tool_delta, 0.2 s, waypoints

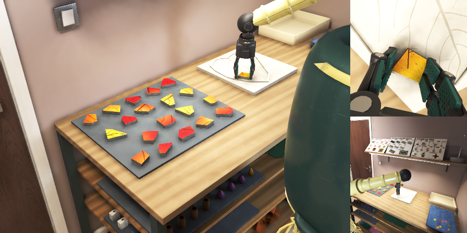R 280 810 1530, 0 100 1, 98 0 -19, 50. Base. Camera 855, -2 56 83, 100 3 0

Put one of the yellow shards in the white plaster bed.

R500500503499500500509 B500500500
